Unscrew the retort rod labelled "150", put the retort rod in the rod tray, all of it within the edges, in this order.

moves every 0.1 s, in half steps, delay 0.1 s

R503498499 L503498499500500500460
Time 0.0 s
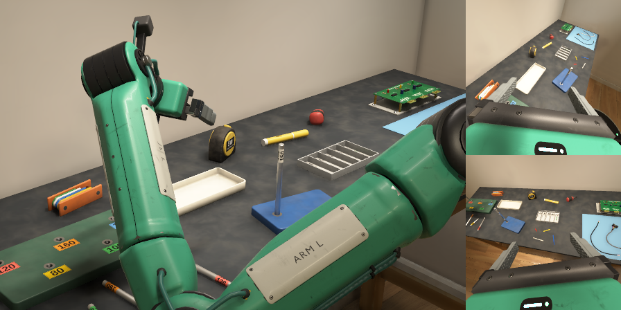C525 R622594584433565537546498589110e731616568 L479610535532554578592502461110e489636422

L506498501500504504460
L512496507502508510460
L525498518501518519462
L539500530502530530500
L552500539502544542500
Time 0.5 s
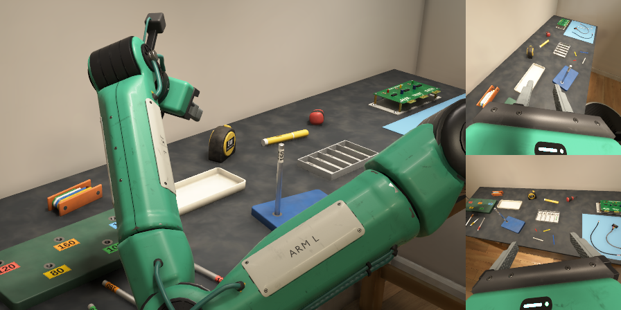C525 R622594584433565537546498589110e731616568 L483611538534557575587511451038e488634424

L561502546505554550500
L568504548505562555500
L569506546504566556500
L567510540504568556500e460406553
L563512536503570554500
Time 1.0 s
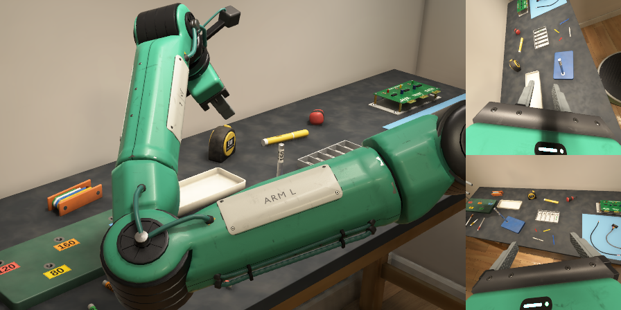C525 R622594584433565537546498589110e731616568 L499613550539573556534545418038e477618436

L559514529502572551500
L556516528503574549500
L552518521501576546500
R502498496 L548520517497576544500
L541520513496574541500
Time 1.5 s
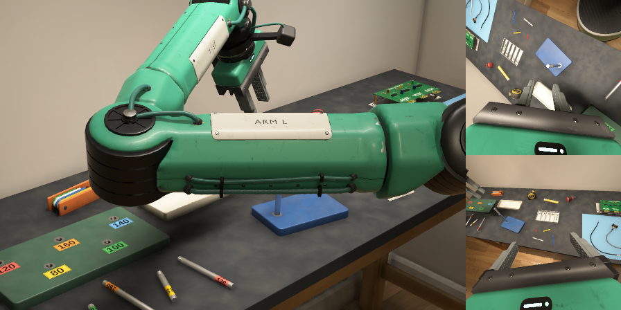C525 R622594584433565537546498589110e731616568 L514618558531590531454543423038e470592452

L536520508494576540500e508418574
L532520504492578536500
L525520500488578535500
L519516499488570530500
L514512496489558526500
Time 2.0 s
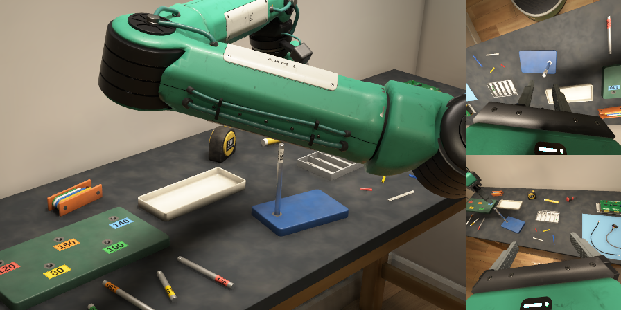C525 R622594584433565537546498589110e731616568 L522624560512599508404513475038e473570471

L509508496492542519500
L505504496494528511500
L502500496497514505500
hold
L504498497
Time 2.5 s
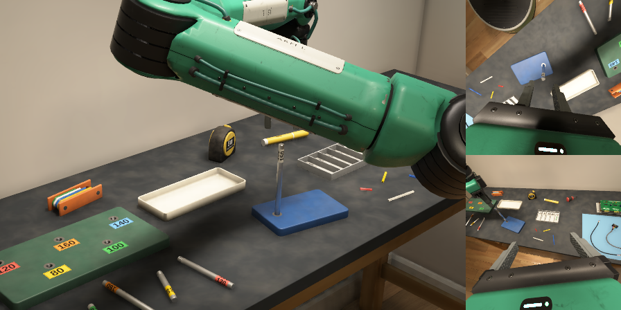C525 R622594583433565537546498589110e731616568 L523626560500600500400500503038e476563479

L503498499500500500500
L503498499
Le501504507
hold
hold
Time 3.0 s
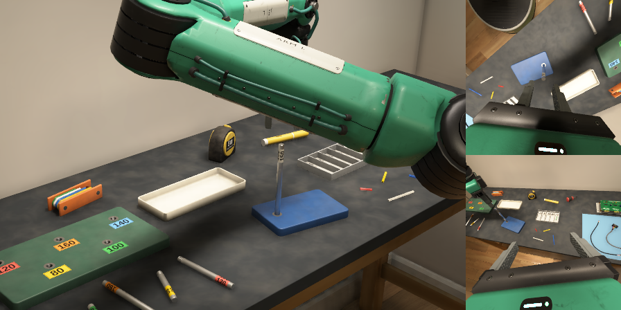C525 R622594584433565537546498589110e731616568 L523626560501600500400501503038e476563480

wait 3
L503496495
hold
hold
L503498499
hold
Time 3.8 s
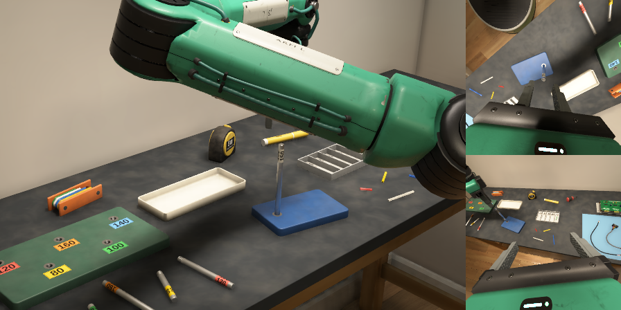C525 R622594583433565537546498589110e731616568 L524626559501600500400501503038e476563479

L503500499500502500485
L502508496500506500500
L501520494500512500500
L501536494500518500500
L503546495502520501500
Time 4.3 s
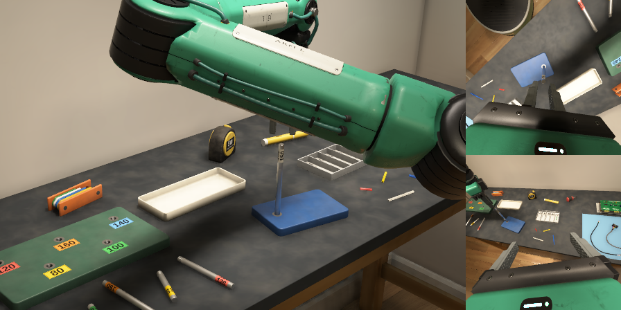C525 R622594583433565537546498589110e731616568 L524630559501600500400501510023e475564479

L502552496502520501500
L502556496500520500500
L503558499500518500500e501514519
L503556499500516500500e501516519
L501542498500514500500e501508514
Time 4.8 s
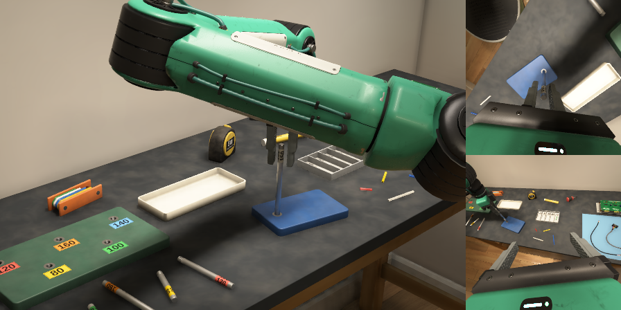C525 R622594583433565537546498589110e731616568 L524645559500600500404501528023e475567482

L501524498502508501500e503496511
L503510499502504501500e504488509
Le506486510
hold
hold
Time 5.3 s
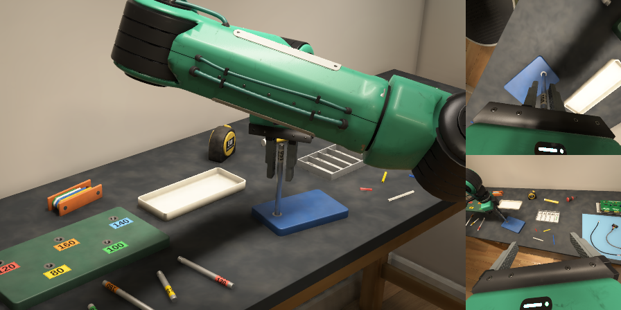C525 R622594583433565537546498589110e731616568 L524650559500600500406500533023e476567484

L501498498500498500477
hold
L502498496500492500500
L502498496500482500500
L502498496500470500500
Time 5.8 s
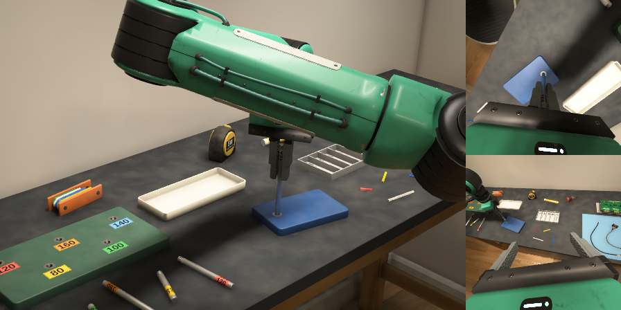C525 R622594584433565537546498589110e731616568 L524650559500600500404500529009e476567484

L502498496500456500500
L504498497500438500500
L504496497500422500500
L502496496500404500500e503498506
L502498496500392500500
